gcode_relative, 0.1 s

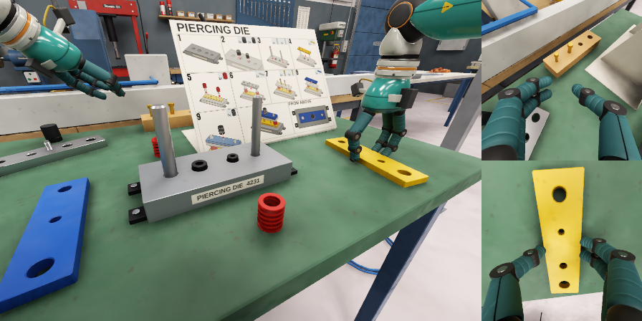R 607 -222 867, 0 1 -100, 41 -91 -1, 50, tips 0 -33 145, 12 34 146, -12 34 146. L 637 343 979, 74 -17 -65, -23 -97 -1, 30, tips 0 24 145, 12 -23 147, -12 -23 147. Base. Head 5 28. Camera 198 9 1049, 88 8 -47, 9 -100 0

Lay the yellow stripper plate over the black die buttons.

T1 G91 G1 X-0.1 Y1.0 Z1.9 A0.0 B0.0 C0.0 S34.7
T2 G91 G1 X0.0 Y0.0 Z0.0 A0.0 B0.0 C0.0 S30.2
